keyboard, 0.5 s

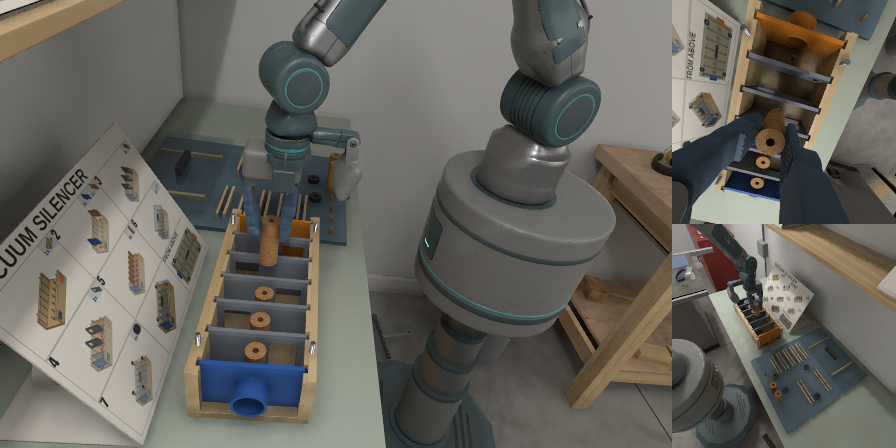R -29 436 570, 0 100 0, 100 0 1, 29. Base. Camera 621, 8 58 81, 99 -14 0

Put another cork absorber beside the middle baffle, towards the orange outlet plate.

> f4 x29
